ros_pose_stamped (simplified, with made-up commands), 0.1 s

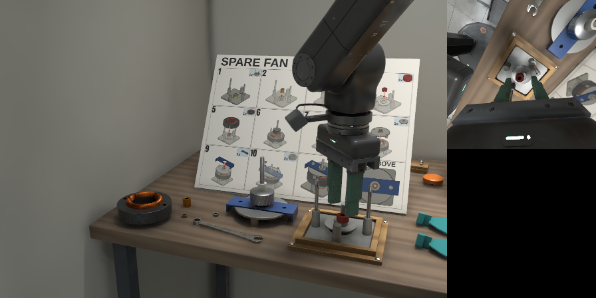R 304 255 63, 0 0 -100, 76 65 0, 42. Base. Camera -423 157 383, 88 37 -30, 38 -92 -2
pose: {position: {x: 0.3043, y: 0.2546, z: 0.0630}, orientation: {x: -0.420, y: -0.908, z: -0.002, w: 0.001}}
gripper: {position: 0.0421}
base: {forward: 0.0000, left: 0.0000, turn_left: 0.000}

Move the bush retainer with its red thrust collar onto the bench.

pose: {position: {x: 0.3051, y: 0.2546, z: 0.0538}, orientation: {x: -0.420, y: -0.908, z: -0.003, w: 0.001}}
